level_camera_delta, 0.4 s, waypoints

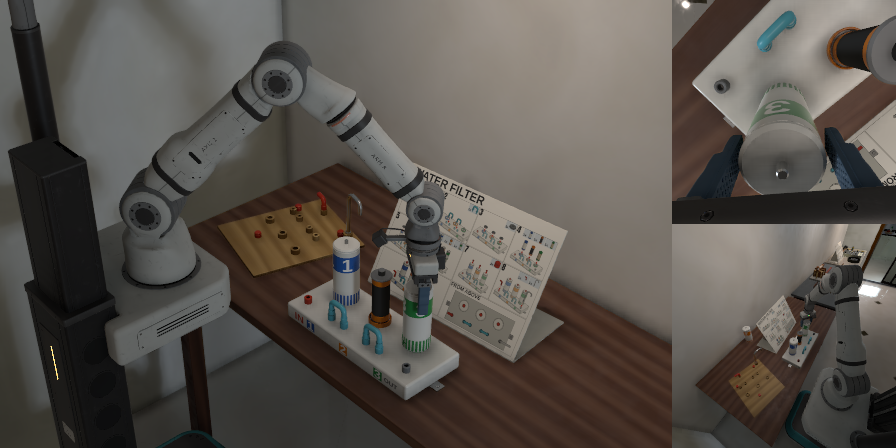R 166 1210 1620, -1 100 0, -8 0 100, 69. Base. Camera 1375, 0 54 84, 100 0 0

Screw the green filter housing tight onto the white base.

R500499500501404501500 B500500500
